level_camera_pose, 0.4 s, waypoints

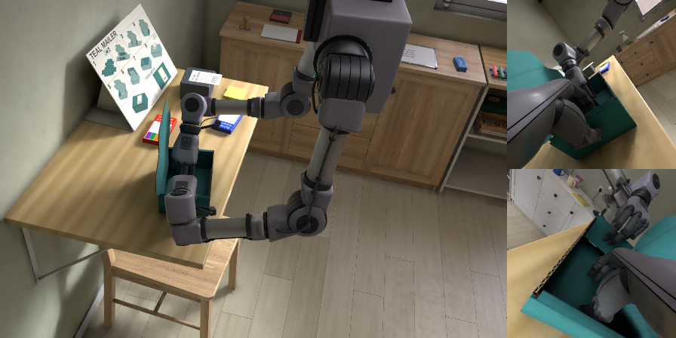R -94 1136 1249, -7 100 0, -5 0 -100, 56, tips 15 12 125, 24 82 125, 5 83 125, -11 40 65, -27 38 59. L -80 1096 1105, -2 93 37, 3 37 -93, 30, tips 15 -26 124, 23 -71 125, 5 -71 125, -11 -40 63, -27 -38 57. Base. Camera 2133, 6 66 75, 100 -10 0
R476784562493600500495500400056t500500500i500500500m500500500r500500500l500500500 L480774526498593537503537407030t500500500i500500500m500500500r500500500l500500500 B500500500

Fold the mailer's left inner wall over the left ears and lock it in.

R477786563493600501495500400055i500499500m500499500 L480775525500586551500551414014t501496499i500503500m500504500
